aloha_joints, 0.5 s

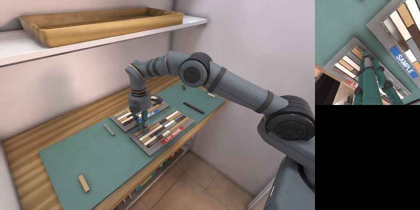R joints 8 -24 68 47 -22 82 -97, 678 117 45, -8 0 -100, 100 -3 -8, 24. Torso joints 751. Camera 256 472 612, 54 -58 -61, -71 -70 4
[0.143, -0.420, 1.182, 0.821, -0.387, 1.440, -1.690, 0.19, 0.751]

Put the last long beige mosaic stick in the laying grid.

[0.146, -0.424, 1.182, 0.823, -0.385, 1.429, -1.689, 0.28, 0.751]
